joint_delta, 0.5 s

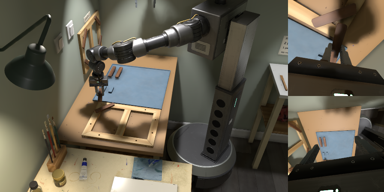R joints 132 -17 -133 60 -60 62 -140, 571 32 452, 0 0 -100, -79 -61 0, 110. L joints 75 64 -97 70 -69 1 50, 476 593 76, 0 0 -100, 73 68 0, 25. Torso joints 814. Base. Camera -615 1512 1163, 49 -61 -62, -78 -63 1

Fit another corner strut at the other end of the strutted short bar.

L470605464418555577506475 B500500500
